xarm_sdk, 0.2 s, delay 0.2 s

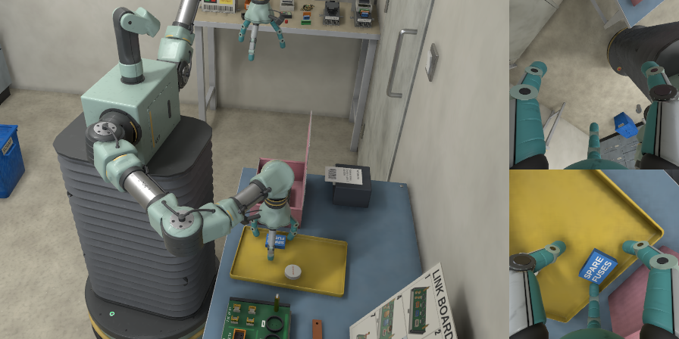R 508 -190 20, 0 0 -100, -16 99 0, 93, tips 0 -55 146, 48 27 147, -47 27 147. L 307 332 352, 0 0 -100, 0 -100 0, 142, tips 0 82 147, 71 -41 147, -71 -41 147. Base. Camera 708 -1159 1055, -20 76 -62, 96 28 3
right.set_servo_cartesian([507.9, -190.1, 20.4, 179.9, 0.0, -170.8])
right.set_gripper_position(558)
right.move_thumb(0.0, -54.8, 146.2)
right.move_index(47.7, 27.3, 146.6)
right.move_middle(-47.0, 27.1, 146.7)
left.set_servo_cartesian([307.3, 332.3, 351.6, 179.9, 0.1, 0.0])
left.set_gripper_position(850)
left.move_thumb(0.0, 82.0, 146.6)
left.move_index(71.1, -41.1, 146.5)
left.move_middle(-71.1, -41.0, 146.5)
base.move(0.0, 0.0, 0.0)

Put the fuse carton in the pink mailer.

right.set_servo_cartesian([508.0, -190.0, 19.2, 179.9, 0.0, -170.8])
right.set_gripper_position(454)
right.move_thumb(0.0, -41.8, 146.2)
right.move_index(37.7, 21.3, 146.6)
right.move_middle(-37.0, 21.1, 146.7)
left.set_servo_cartesian([307.4, 332.3, 351.6, 179.9, 0.0, 0.0])
base.move(0.0, -0.1, 0.0)
